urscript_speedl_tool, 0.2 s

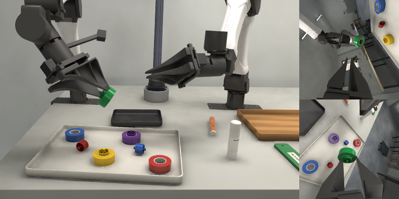R -112 188 650, 58 79 -18, 60 -57 -56, 37. L 5 162 701, -88 -6 -47, 23 82 -53, 10. Camera 1152, 1 31 95, 100 -2 0

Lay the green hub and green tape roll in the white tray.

speedl(in_tool([-0.209, -0.088, 0.033, 1.04, -1.01, -0.61]), a=5) # right
rq_move(133) # right
speedl(in_tool([0.000, 0.008, 0.032, -0.28, -0.34, -0.23]), a=5) # left
rq_move(220) # left
